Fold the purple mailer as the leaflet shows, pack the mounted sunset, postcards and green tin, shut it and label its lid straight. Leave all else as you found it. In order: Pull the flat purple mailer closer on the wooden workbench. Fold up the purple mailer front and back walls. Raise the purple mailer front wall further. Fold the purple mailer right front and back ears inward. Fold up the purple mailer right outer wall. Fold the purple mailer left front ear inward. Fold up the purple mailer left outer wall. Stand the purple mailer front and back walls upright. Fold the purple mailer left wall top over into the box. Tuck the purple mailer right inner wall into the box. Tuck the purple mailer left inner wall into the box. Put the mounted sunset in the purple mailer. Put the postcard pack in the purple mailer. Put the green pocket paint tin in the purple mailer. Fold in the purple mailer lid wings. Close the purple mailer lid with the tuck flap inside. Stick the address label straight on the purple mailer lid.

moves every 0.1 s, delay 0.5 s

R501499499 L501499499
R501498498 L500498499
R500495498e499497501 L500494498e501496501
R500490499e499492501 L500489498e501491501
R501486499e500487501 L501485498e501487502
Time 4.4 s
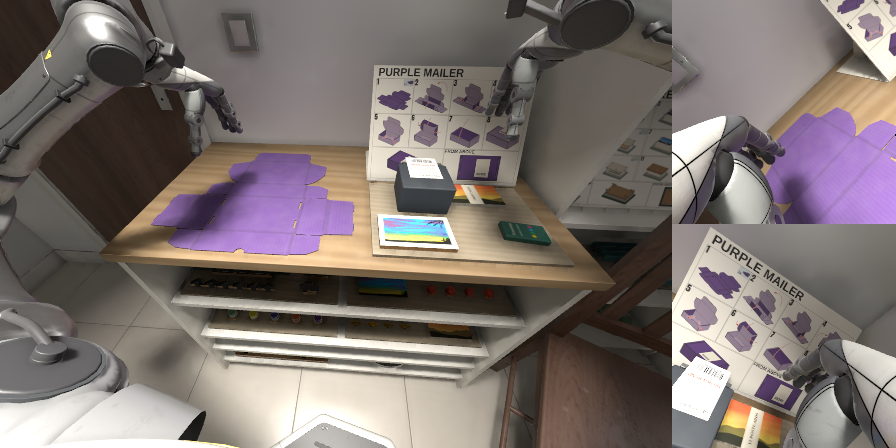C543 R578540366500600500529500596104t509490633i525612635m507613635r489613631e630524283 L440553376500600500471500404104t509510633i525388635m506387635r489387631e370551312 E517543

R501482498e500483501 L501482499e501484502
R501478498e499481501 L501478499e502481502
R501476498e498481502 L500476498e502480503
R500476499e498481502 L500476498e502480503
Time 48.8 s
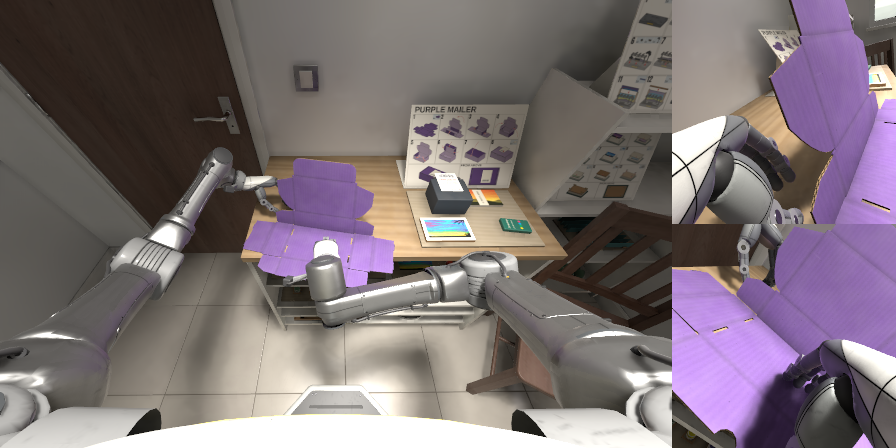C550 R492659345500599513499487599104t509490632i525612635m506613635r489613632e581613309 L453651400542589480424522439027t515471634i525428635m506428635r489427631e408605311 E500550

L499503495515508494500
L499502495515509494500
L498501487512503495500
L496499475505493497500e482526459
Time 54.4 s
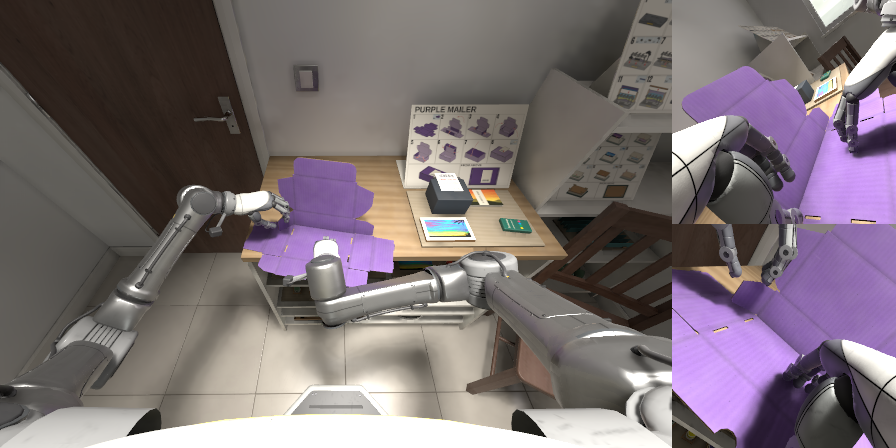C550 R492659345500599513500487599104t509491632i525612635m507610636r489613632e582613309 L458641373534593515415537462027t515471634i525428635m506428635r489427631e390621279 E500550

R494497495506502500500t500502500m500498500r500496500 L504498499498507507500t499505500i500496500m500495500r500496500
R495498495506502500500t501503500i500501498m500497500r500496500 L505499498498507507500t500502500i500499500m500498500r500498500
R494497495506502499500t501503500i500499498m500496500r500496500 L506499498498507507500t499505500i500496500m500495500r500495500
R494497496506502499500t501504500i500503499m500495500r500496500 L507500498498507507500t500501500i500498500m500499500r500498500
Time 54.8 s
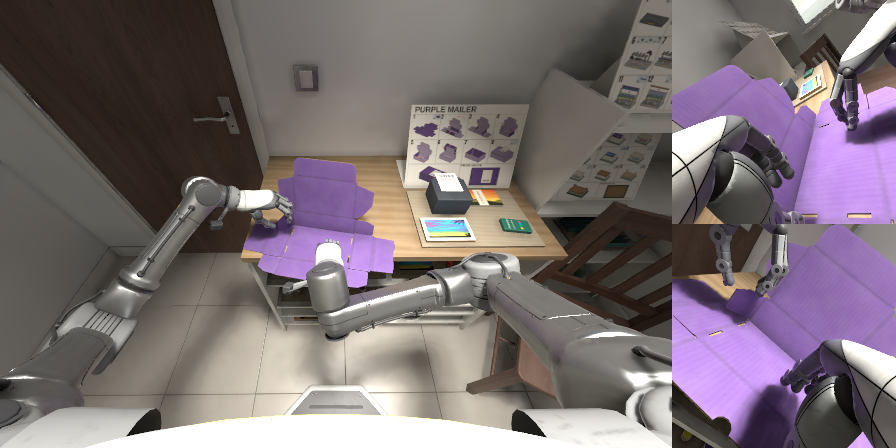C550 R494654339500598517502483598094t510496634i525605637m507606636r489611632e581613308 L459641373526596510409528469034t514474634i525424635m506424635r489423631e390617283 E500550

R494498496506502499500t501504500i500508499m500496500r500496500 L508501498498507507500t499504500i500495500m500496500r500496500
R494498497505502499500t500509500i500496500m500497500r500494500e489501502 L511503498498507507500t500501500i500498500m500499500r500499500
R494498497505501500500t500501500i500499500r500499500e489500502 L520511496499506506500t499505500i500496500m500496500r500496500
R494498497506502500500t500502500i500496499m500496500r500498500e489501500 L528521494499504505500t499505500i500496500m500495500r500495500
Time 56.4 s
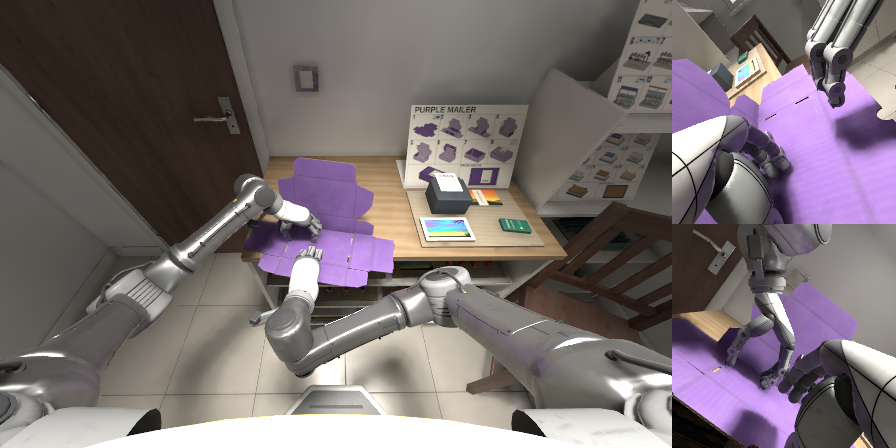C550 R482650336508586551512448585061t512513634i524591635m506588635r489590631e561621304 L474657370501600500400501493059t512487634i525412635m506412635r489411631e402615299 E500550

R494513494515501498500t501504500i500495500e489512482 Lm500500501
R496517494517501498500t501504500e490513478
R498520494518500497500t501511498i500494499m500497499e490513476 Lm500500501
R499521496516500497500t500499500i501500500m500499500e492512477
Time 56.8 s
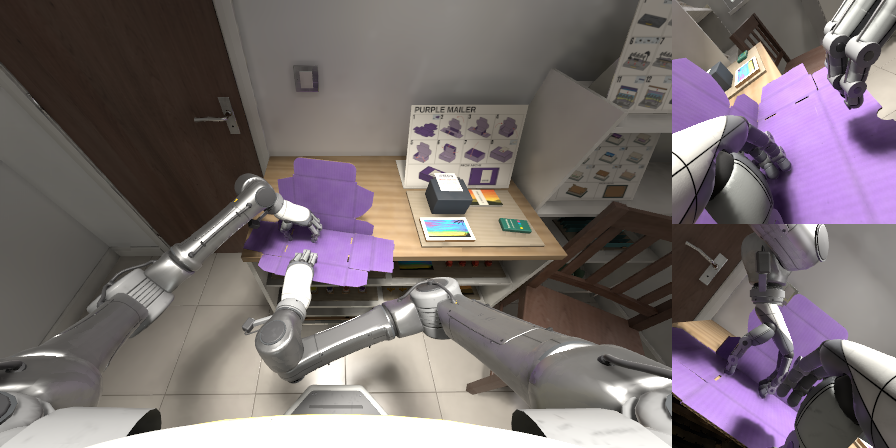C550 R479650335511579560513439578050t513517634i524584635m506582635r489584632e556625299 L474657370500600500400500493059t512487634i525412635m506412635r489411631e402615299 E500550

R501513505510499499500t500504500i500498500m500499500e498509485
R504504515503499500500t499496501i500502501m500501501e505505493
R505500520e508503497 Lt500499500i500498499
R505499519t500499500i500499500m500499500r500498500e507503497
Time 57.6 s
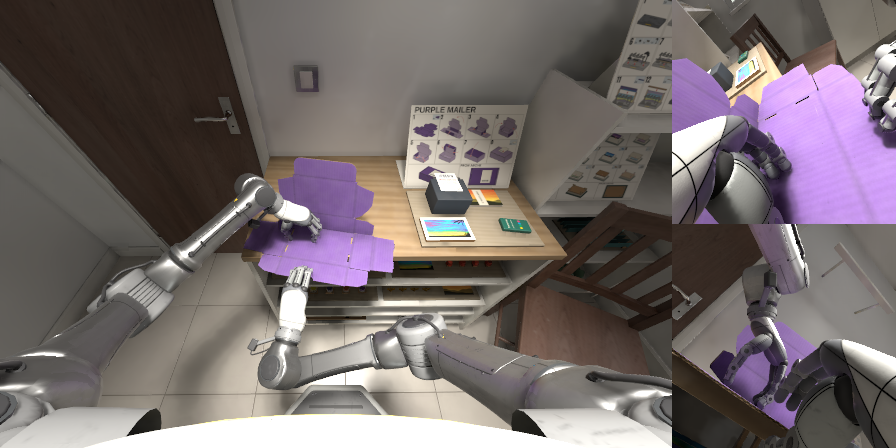C550 R476660336517549585510413549035t515526634i525576635m506577635r489579632e549634284 L474657370501600500400501493059t512487634i525412636m506412635r489411631e403615299 E500550

R501488499t500508498i500495499m500498499r500496500e503503494
R501482500t502523493i499488497m500494498e504503494
R501479503t504534487i498483494m500491497e504501500
R502478507t503528489i499489496m500494498 Lm500499501
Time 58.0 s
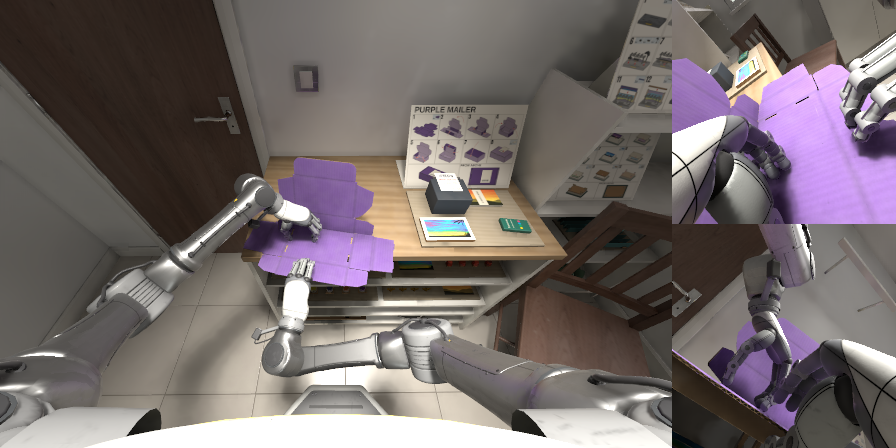C550 R477659341517550585510413549031t515528634i525574635m506576635r489576631e551635282 L474657370501600500400501493060t512487634i525411635m506412635r489411631e402615299 E500550

R502480510t498490502i501511503m500503502r500502500 Lt500498500
R503482513t496480505i502514504m500506503
R504485516t496479505i501514504
R505491519t498489502i500504501
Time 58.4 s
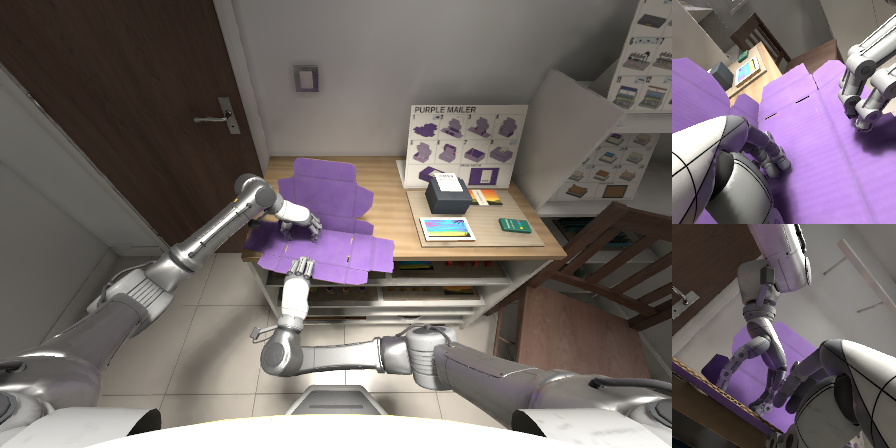C550 R478655340516550585510414550022t515531633i524567634m506572634r489571631e552637279 L474657370500600500400500493059t512487634i525412635m507411635r489411631e402615299 E500550

R506495522i500499500
R506498522t500503500 Lm500500501
R505501519t501505500 Lt500499501
R505503515t501507500
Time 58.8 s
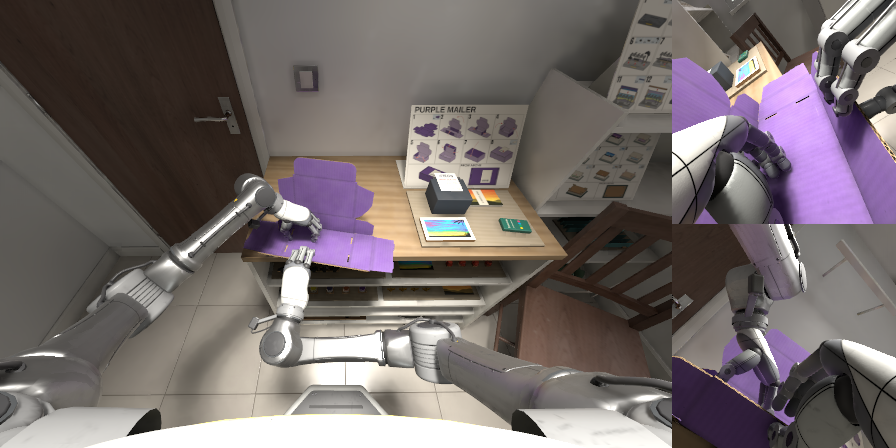C550 R478646344516550585510414549022t516532633i525569634m506570635r489572631e554635282 L474657370501600500400501493059t512487634i525412635m507411635r489411631e402615299 E500550

R504503509t502509500 Lt500498501
Rt502511499
Rt502512499
Rt502511498
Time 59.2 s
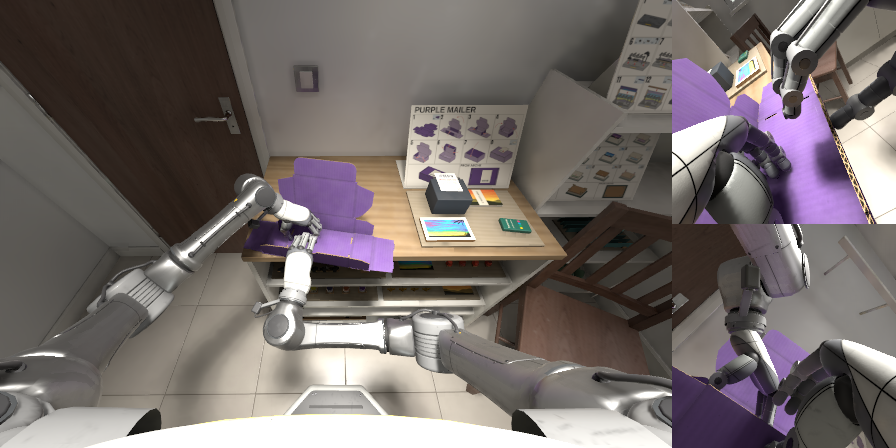C550 R480643352516550585510414549037t513519635i525572635m506572635r489573631e555634286 L474657370501600500400501493059t513487634i525412635m507411635r489411631e402615299 E500550

R501502500t502510498 Lm500499501
R498503490e497501498
R496504478e495504493
R495507472500501500500e494506487
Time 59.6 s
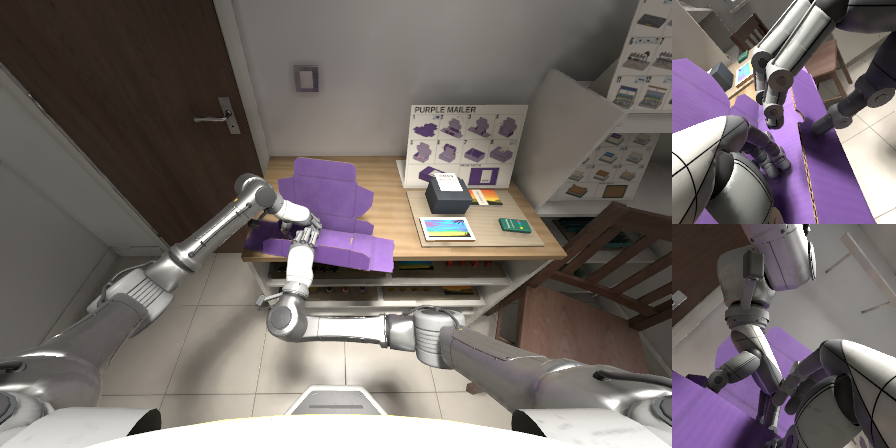C550 R481643356516550585510414549034t514523635i525572635m506572635r489573631e556633287 L474657370501600500400501493059t512487634i525412635m506412635r489411631e402615299 E500550

R495510473t500499501e493507486
R497508484t499497501
Rt499496501
R501501499t499496500 Lt500498500
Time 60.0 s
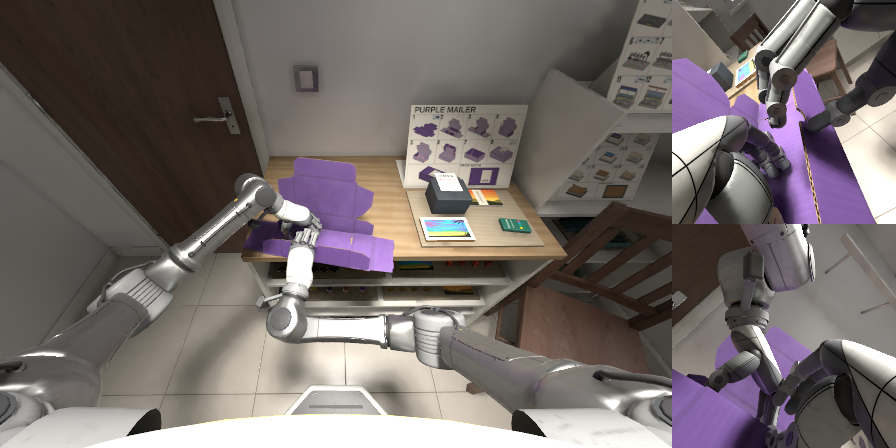C550 R480643354516550585510413549023t516533634i525572635m506572635r489573631e555633287 L474657370501600500400501493059t512487634i525412635m506412635r489411631e402615299 E500550

hold
Rt500498500
hold
R500500500
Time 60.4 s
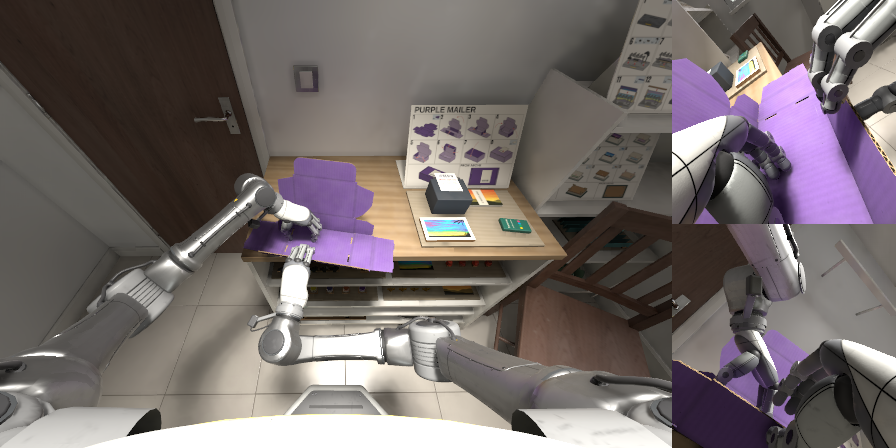C550 R478646344517550585510413549022t516534634i525572635m506572635r489573631e553635282 L474657370501600500400501493059t512487634i525412635m506412635r489411631e402615299 E500550

hold
hold
hold
R504502501494500501500
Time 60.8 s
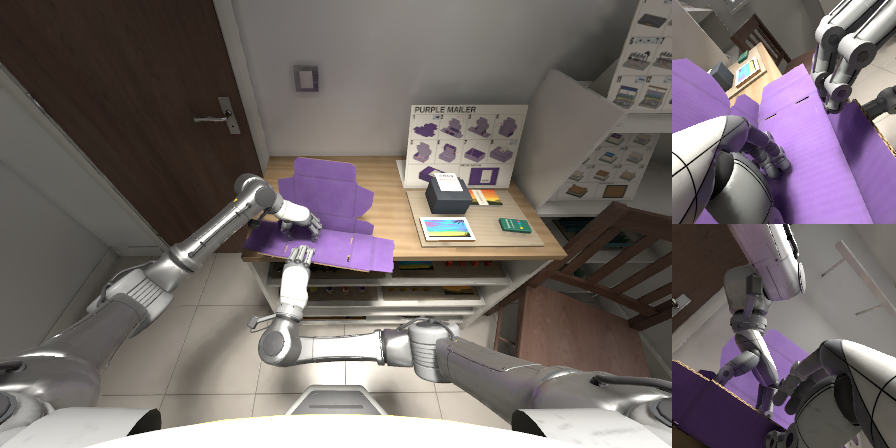C550 R478646343517550585510413549026t515530634i525572635m506572635r489573631e553636282 L474657370501600500400501493059t512487634i525412635m506412635r489411631e402615299 E500550

R507503501488499502500
R508504501486499503500
R509504501486500503500
R508504501486500502500 Lm500498500
R508504501486500502500
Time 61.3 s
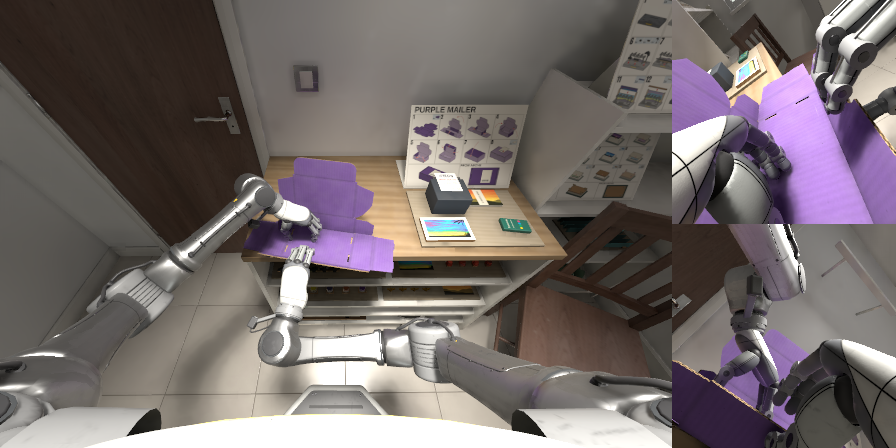C550 R478646343517550585510413549027t515529634i525572635m506572635r489573631e553636282 L474657370501600500400501493059t512487634i525412635m506412635r489411631e402615299 E500550

R508505501486500503500e507501498
R508504501487499503500t500502500i500498500m500499500r500498500 L500507498t500498500
R505502501492500502500t501505500i500495500m500495500r500495500 L500499499
Rr500495500 L500490499500499498500m500499501
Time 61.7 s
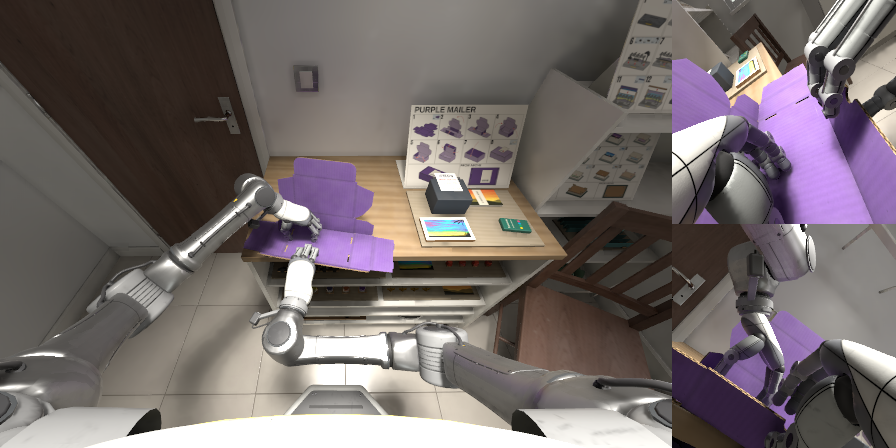C550 R481649343514566573513425565027t515529634i525572635m506572635r489573631e557637280 L474657370501600500400501493059t512487634i525412635m506412635r489411631e402615299 E500550

R500498499500500500500t501504500i500495500m500495500r500494500 L501488498500499498500
Rt501504500i500495500m500495500r500494500 Lt500501500m500501500
Ri500495500m500495500r500494500
Rt501503500i500495500m500495500r500494500
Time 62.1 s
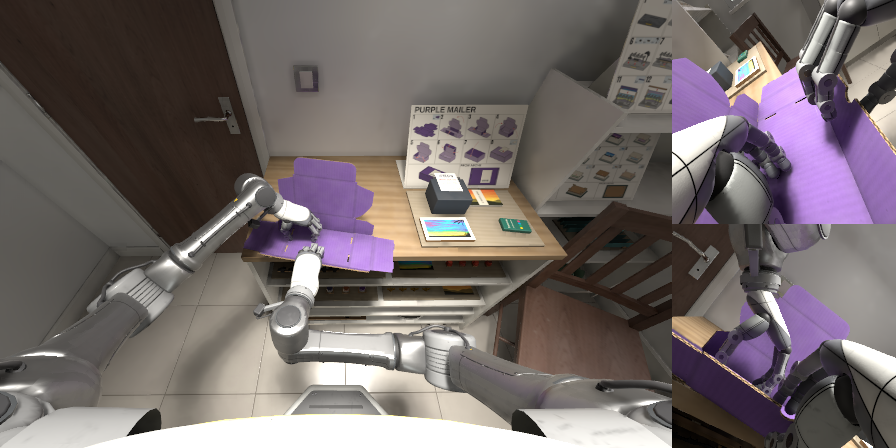C550 R484652343510581558515441580026t515530634i525572635m506572635r489572631e560638278 L474657370500600500400500493059t512487634i525412635m506411635r489411631e402615299 E500550

Rt501504500i500495500m500495500r500494500 Lt500501500m500501500
R505500499500499500500i500495500m500495500r500494500 L503499499500499500500
R512500498500497500500t501504500i500494500m500495500 L508498497500497500500e506506498
R516500497500495500500t501504500m500495500 L511499495500495500500
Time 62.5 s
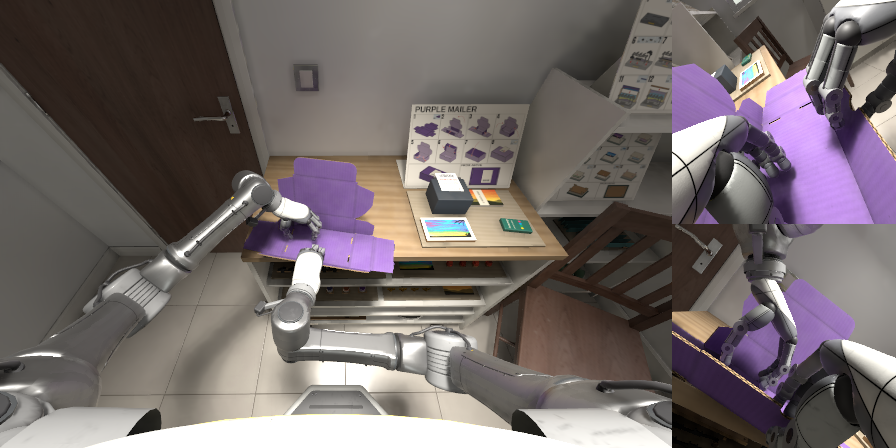C550 R484652343510582556515443581014t516535634i525565635m506566635r489565632e560638277 L474654369502600499400502492058t513485634i525412635m506410636r489411631e401614298 E500550

R517500497500495500500t501508498i499495498m500498499r500497499 L512499495500495500500
R517500497501495500500t503525489i497487493m500494496r500495498 L512499495501495500500
R516500498501495500500t505539478i495479488m499490493r500493497 L511500495501495500500
R516499498500496500500t506541475i495477487m499489493r500492496 L511500494500495500500
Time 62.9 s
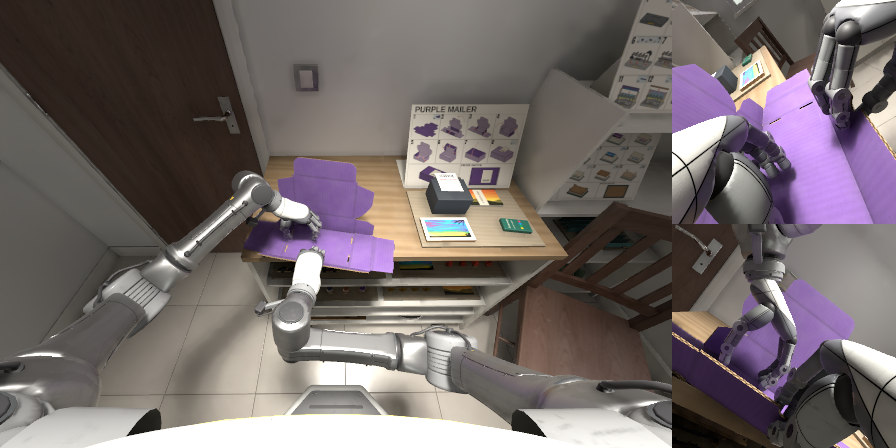C550 R485652343510582556515443581004t517540634i525559636m506559635r489558632e561638277 L475654369502600499400502492058t513486634i525412635m506411636r489411631e402614298 E500550

R516499497500496500500t505541476i494477488m499488494e524494502 L511499495500495500500
R516500497500495500500t505540477r500493497 L512499495500495500500
R516500498500495500500t505540477i495476487r500495498 L512500495500495500500
R512500498500497501500t505540477 L508503496
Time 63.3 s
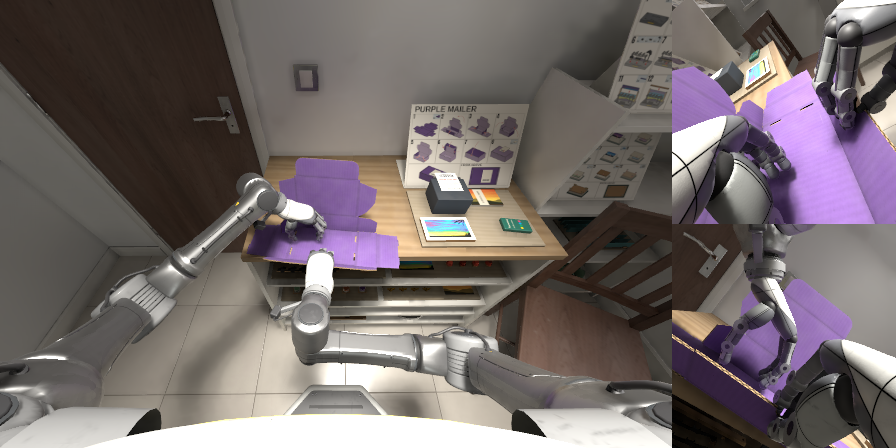C550 R491652342506582557508443582000t517542634i525556635m507557635r489556632e572637276 L479654367502600500401502484058t513486634i525412635m506412636r489411631e404617296 E500550

Rt505540476r500494497 L503508497
R501500499500500500500t505540476 L501511498
Rt505539478i495477488 L500512499
Rt502520492i497489495m500495497r501497499 L500510499
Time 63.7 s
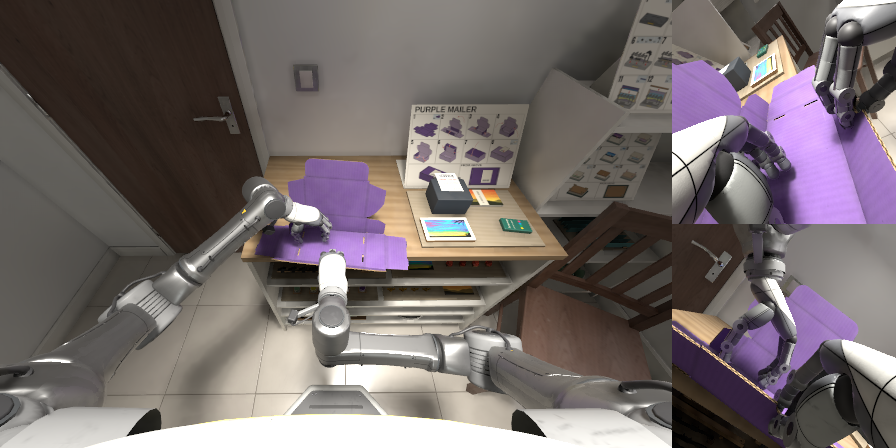C550 R498652341502582557502443582000t517543633i525556635m506556634r489554631e582635276 L484654366503600500403502477058t513486634i525412635m506412636r489411631e406620294 E500550

Rt500499500i501500500m500499500r501500500 L499510499500500500500
Ri501500500m500501500r500501500
Ri501501500
Rt500501500m500501500r499501500
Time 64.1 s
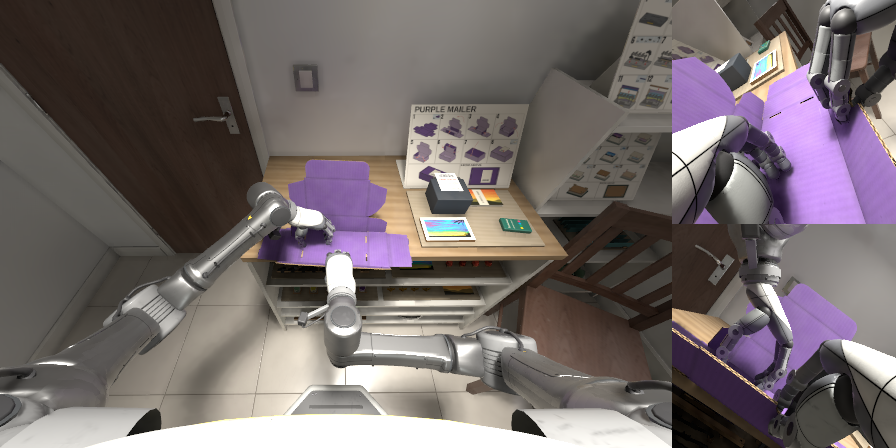C550 R501652341500582557500443582000t517543633i525556635m506556635r488555631e587635276 L486657365503600500403503474059t512487634i525412635m506412636r489411631e408622293 E500550

Rt500500499i500501500m500502500r500502500 L499509499
Rt499496500i500506500m500506500r500506500
Rt499491500i499510500m500510500r500512500 Lt500499501
Rt498488500i499512500m500512500r500513500 Lm500499500
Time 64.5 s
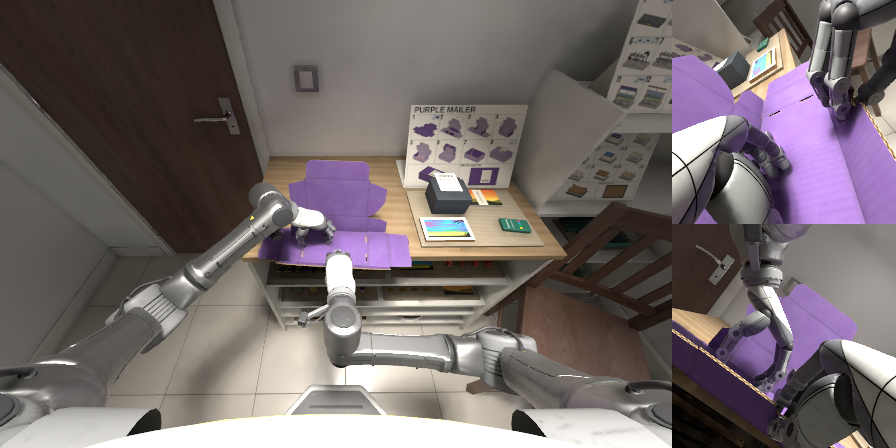C550 R501652341500582557500443582001t517540634i526558636m506557635r488556631e586635276 L486657366501600500403501474059t512487634i525412635m506412635r489411631e408622294 E500550

Rt499492500i500509500m500509500r500511500
Rt499497500i500505500
hold
Lt500499501
Lm500499501
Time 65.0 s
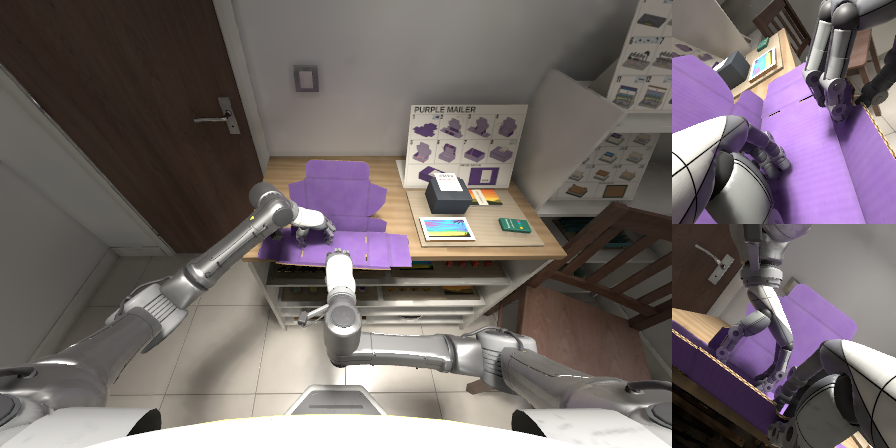C550 R501652341500582557500443582011t516536634i525563635m506563635r488562631e586635276 L486657366501600500403501474059t512487634i525412635m506412635r489411631e408622294 E500550

hold
Lt500499500
hold
hold
Lt500498500
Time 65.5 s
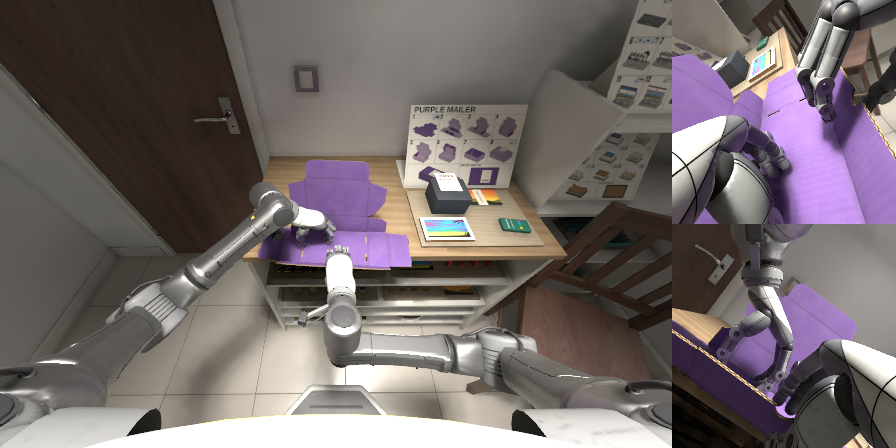C550 R501652341500582557500443582027t515529634i525572635m506572635r488573631e586635277 L486657366500600500404500474059t512487634i525412635m506412635r489411631e408622295 E500550

hold
R499499501
hold
R500500500
hold
R500497497
R499485486500503500500
R500476475500505500500e488507492
R510482470500504500500e500505488 Lt500497501m500498501
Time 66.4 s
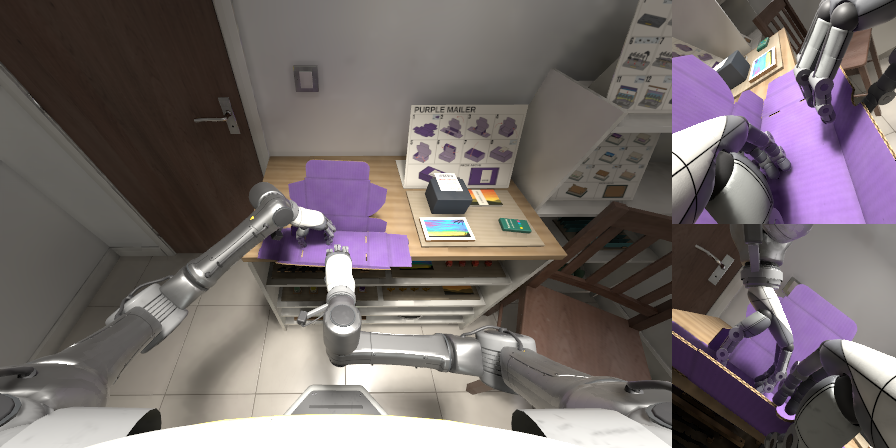C550 R500652341500582557500443582027t515529634i525572635m506572635r488573631e586635277 L486657366501600500404501474059t512487634i525412635m506412635r489411631e408622294 E500550

R522493472e518501483
R533503479499497499500e538493484
R540508487497493499500e554483487 Lt500498500
R543510493495490500500e564473491
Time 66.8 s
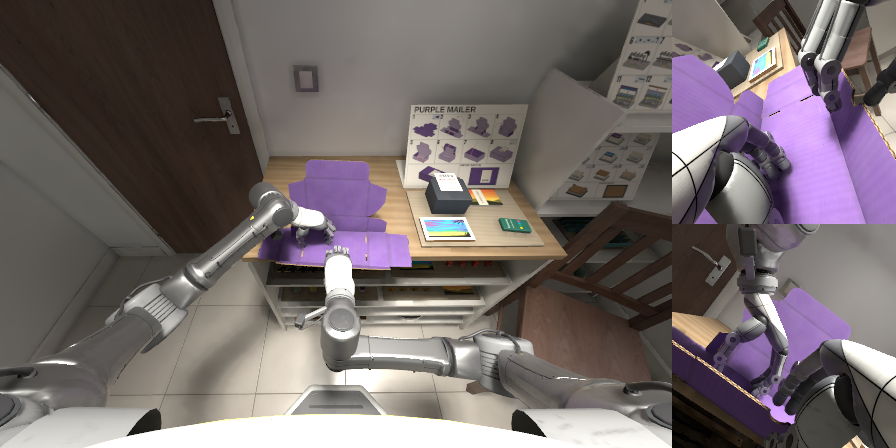C550 R500648337501582557502443582027t515529634i525572635m506572635r488573631e585636275 L486657366501600500404501474059t512487634i525412635m506412635r489411631e408622294 E500550

R543511496494488500500e567463494
R542510499493487499500 Lm500498500
R539510503491487498500
R530510507488488498500
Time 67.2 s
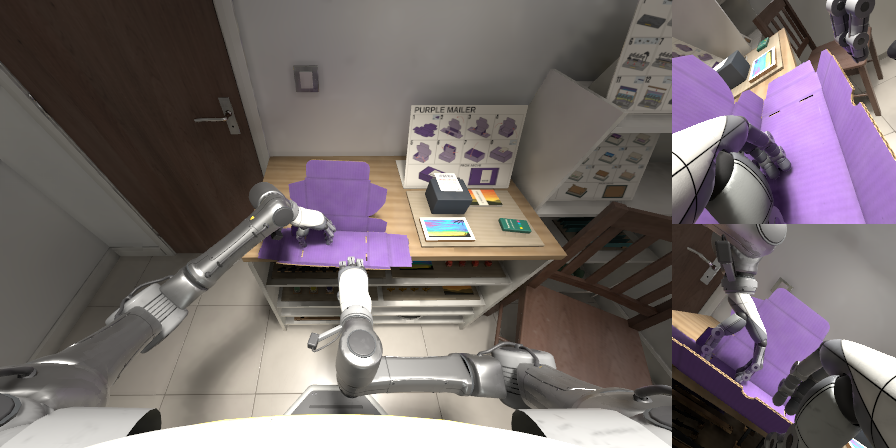C550 R511646327501583556501444583027t515529634i525572635m506572635r488573631e593636269 L486657366501600500403501474059t512486634i525412635m506411636r489411631e408622295 E500550

R520509512486490497500e528460517
R512503518489489497500e519461525
R507498522491488497500m500502501
R505495524493488497500
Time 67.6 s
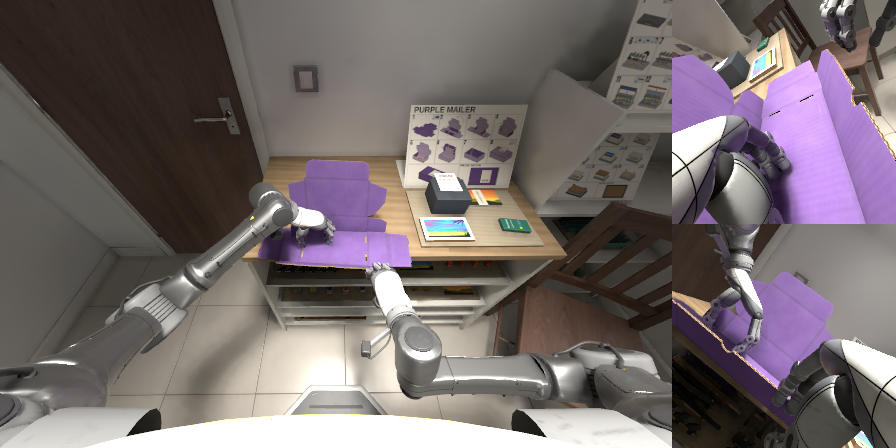C550 R529651325492588547485452587027t515529634i525572635m506572635r488573631e620621266 L486657366501600500404501474059t512487634i525412635m506412635r489411631e408622295 E500550

R504495524494487497500m500503501 Lm501498501
R502495524496487498500
R499494524497487499500m501503501
R496494523498486499500 Lt501496500
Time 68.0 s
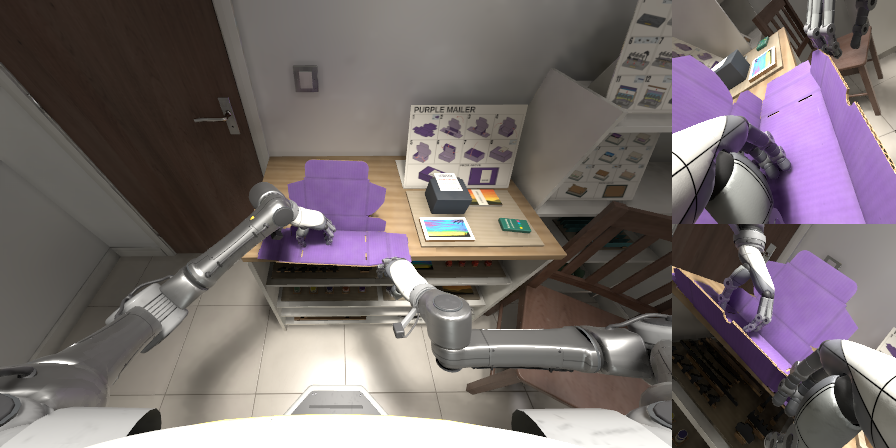C550 R537654330490595529468469589026t515529634i525572635m506570634r488573631e634602272 L486657366500600500404500474059t512487634i525412635m506412635r489411631e408622295 E500550

R493494522499486499500
R489496520499486499500
R485497517499486500500m499499500
R481498512500487500500e487487525
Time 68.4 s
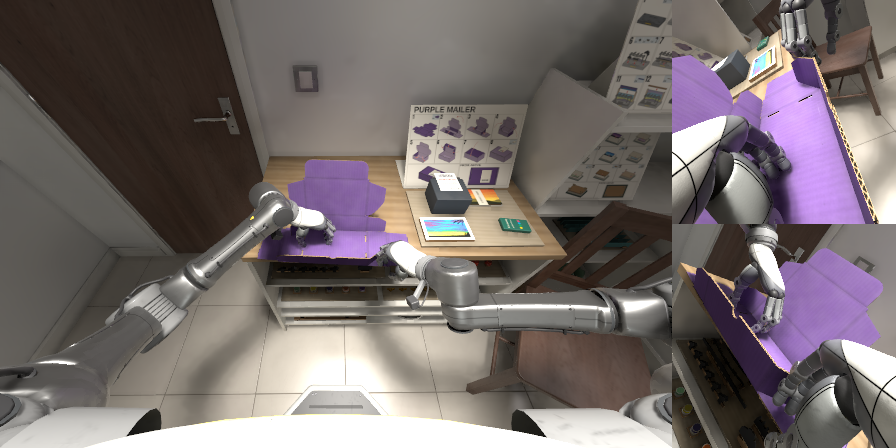C550 R539652340488597520450477583027t515529634i525572635m506572635r488573631e638588281 L486657366501600500404501473059t512487634i525412635m506412635r489411631e408622294 E500550

R485499508501487501500e490487520
R512499508501485502500i500502500e505482501
R541498511502485504500e518476485
R550498519504489506500i500501500 Lt501496501
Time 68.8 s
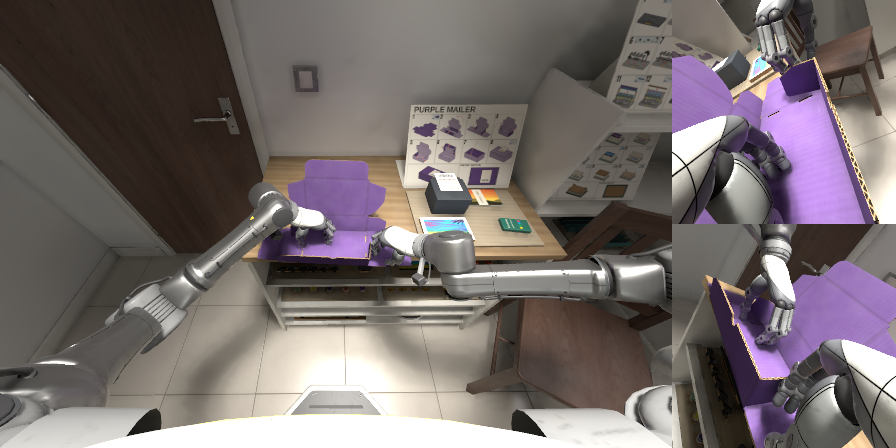C550 R535650349486598515433479571027t515529634i525571635m507574636r488573631e637579290 L485657366501600500404501473059t512487634i525412635m507412635r489411631e408622294 E500550

R546501529504493507500 Lm500499501
R535503539503497507500i500499500
R523504547503499507500
R512505551504500507500 Lm500498501
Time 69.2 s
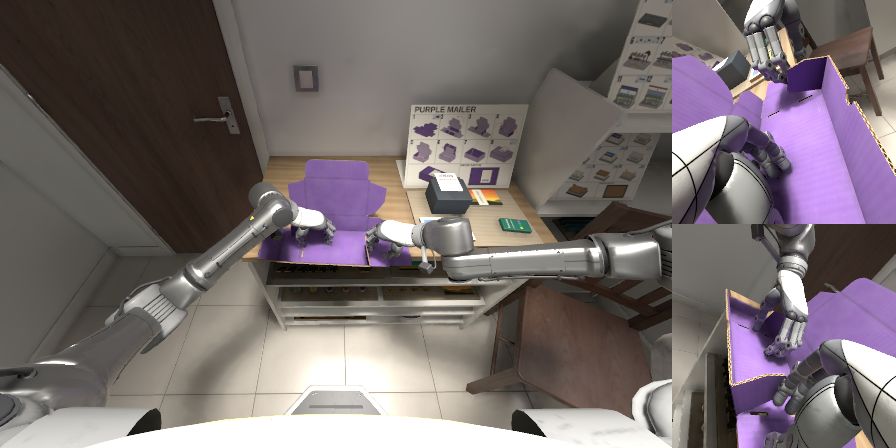C550 R536649353481597513419477554027t515529634i525572635m506573636r488573631e635572296 L486657365501600500404501473059t512487634i525412635m507411635r489411631e408622294 E500550

R504506551505501508500 Lt501495500
R496509546506501510500
R490511537507501512500
R486508518505501508500
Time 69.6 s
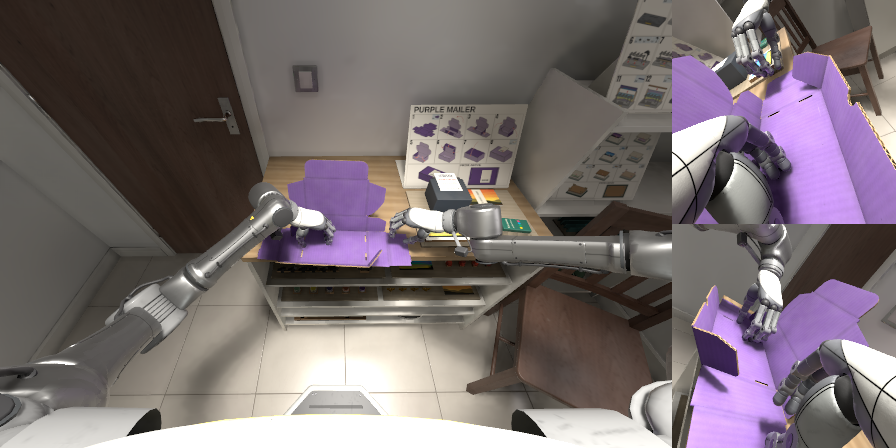C550 R553650367469594516418465545027t515529634i525572635m506573636r488573631e639569291 L485657366501600500404501474059t512487634i525412635m507412635r489411631e407622294 E500550

R485504500503501503500
R485501492502501501500 Lt501494500
R487501489501502501500
R492500482501504502500
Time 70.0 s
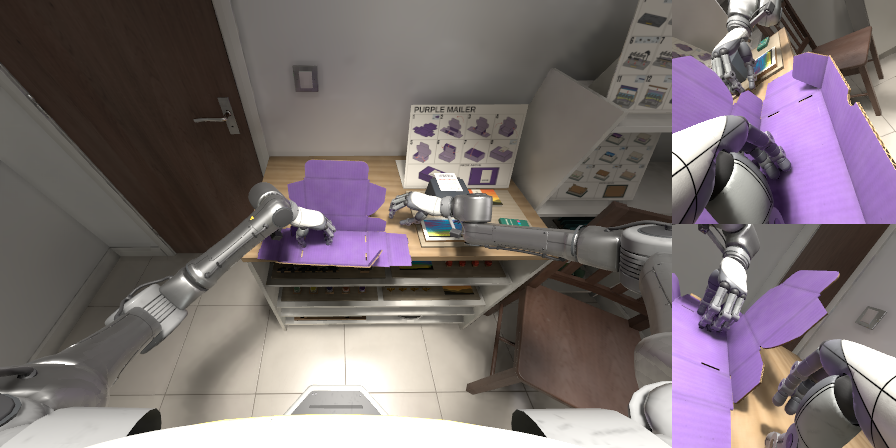C550 R554652388456587523424450541027t515529634i525572635m506573636r488573631e630579299 L486657365501600500404501474059t512487634i525412635m507412635r489411631e408622294 E500550

R496500473501507502500
R496498469501510501500
R493496470500511500500
R488496472498512498500
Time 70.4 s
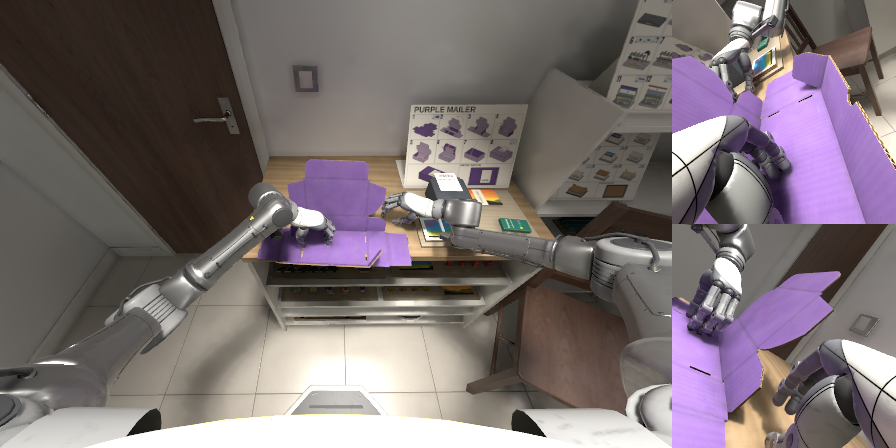C550 R548654389451583527427444540027t515529634i525572635m506573636r488573631e625588299 L486657365501600500404501474059t512487634i525412635m507411635r489411631e408622294 E500550

R482496475497513496500
R477497479497513496500
R473498484497512497500
R470499489498512498500i501502501
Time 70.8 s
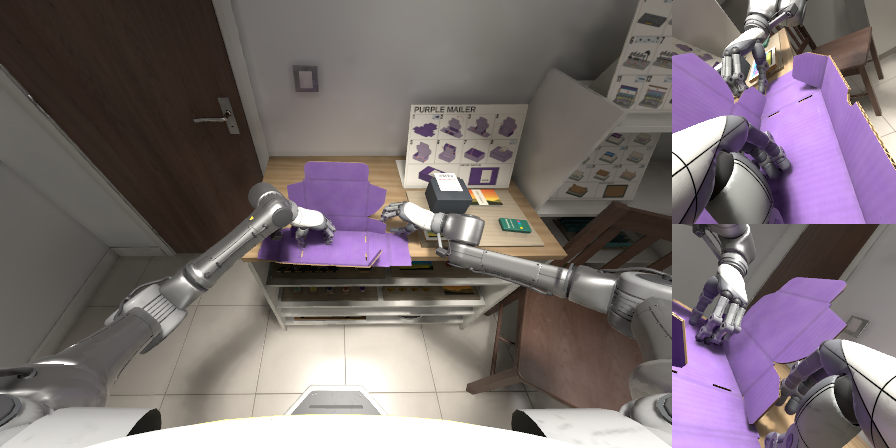C550 R546653378454582534433443548027t515529634i525572635m506573636r488573631e631595286 L485657365501600500404501474059t512487634i525412635m507411635r489411631e407622294 E500550

R471499493500511499500
R482499497 Lt501494500
R493500500
R498501501500500500500
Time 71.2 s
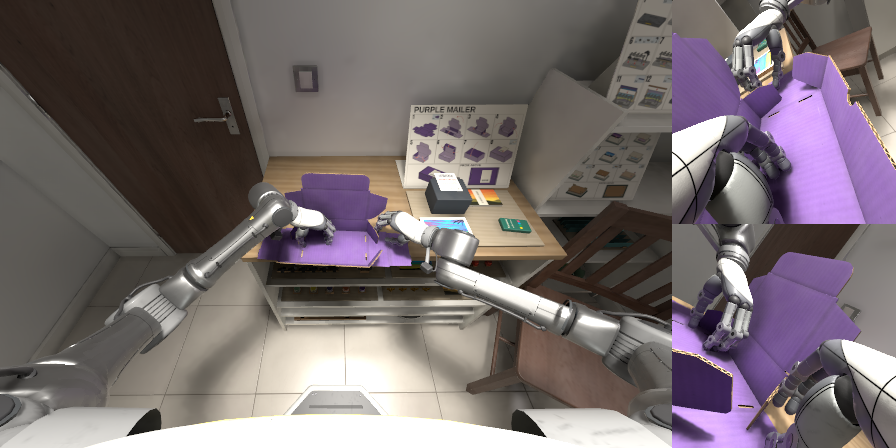C550 R538652369464586537442448563027t515529634i524571635m506573636r488573631e630608272 L485657366501600500404501474059t512487634i525412635m507411635r489411631e407622294 E500550

Lm500499500
R501500499t500499501i500502500m500501500r500501500
R516497490t500499500
R532494480501500500500i500503499
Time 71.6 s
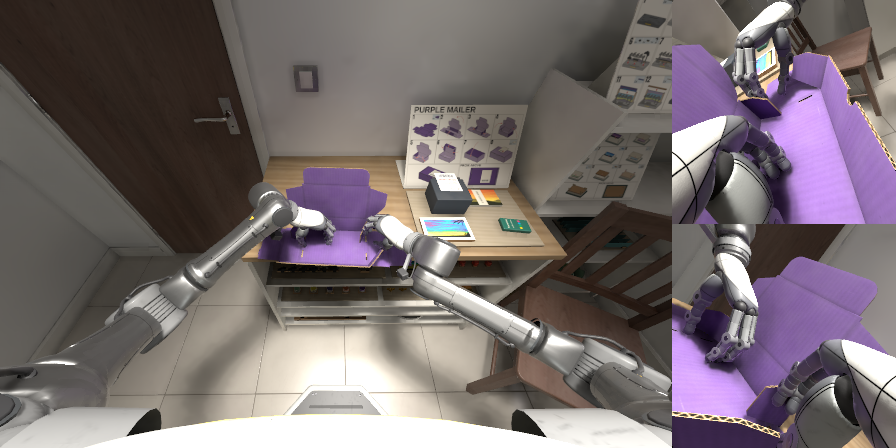C550 R530651366470586541449450570027t515529634i525572636m506573636r488573631e620621266 L486657366501600500404501474059t513487634i525412635m507411636r489411631e408622294 E500550

R533495476502502501500t500497500i500504500m500503500r500503500 Lt501494501m500500501
R525498478503505502500t500499500i500501500m500501500r501501500
R518501480504507503500t499496500i500502500m500504499r501504500
R514502481504508503500t500499500i500499500m500501500r500501500
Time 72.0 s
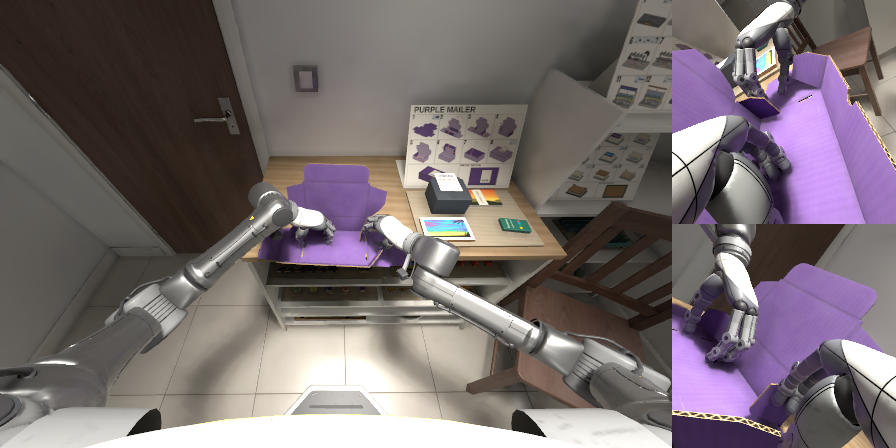C550 R531651366470586541449450570028t515528634i525573636m506573636r488573631e619621266 L486657366501600500404501474059t512487634i525412635m507411635r489411631e408622294 E500550

R512503482505508503500t499496500i500503500m500504500r500504500
R510504482507508503500t500499500i500501500m500501500r500501500 Lt501494500
R506506483508508503500t499496500i500505500m500504500r500504500
R502509483510507504500t500499500i500501500m501500500r500501500
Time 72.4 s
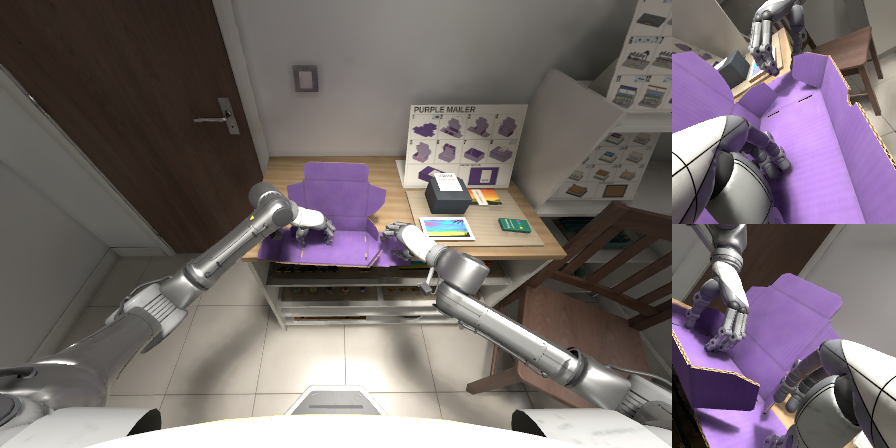C550 R544650356471584545453446570033t515527634i525576636m506575636r489575631e626619251 L485657366501600500404501474059t512487634i525412635m506412635r489411631e407622294 E500550

R500511483511507504500t499496500i500504500m500503500r500504500
R499511483511507504500t500499500i499500500m500501500r500501500 Lt501494499
R497512484512507505500t499496500i500504500m500504500r500504500
R496513484513507505500t500499500i500501500m500501500r499500500
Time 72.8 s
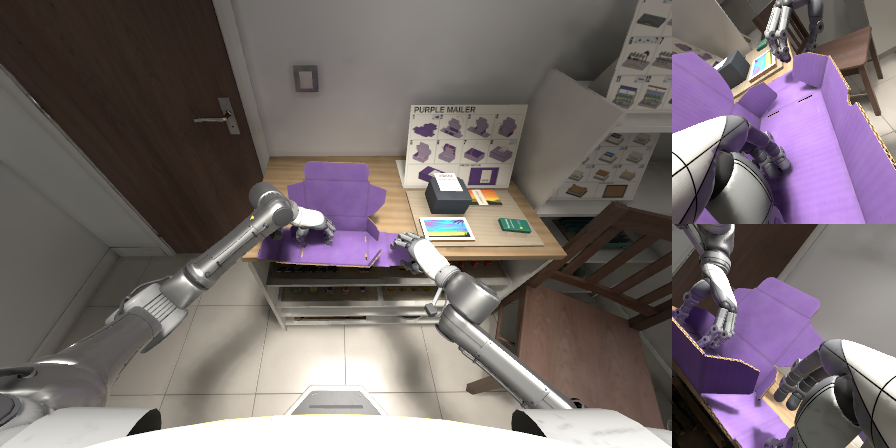C550 R550651348473577557466437569039t514523634i525578635m506579635r489579631e614630226 L485657366501600500404501474059t512487635i525412635m507411636r489411631e408622295 E500550

R495514485514507505500t499496500i500504500m500504500r500503500
R494516486514507505500t500499500i500501500m500501500r500501500
R494519488514507504500t499496500i500503500m500504500r500504500 Lm500501500
R493521491515507504500t500499500i500501500m500501500r500501500
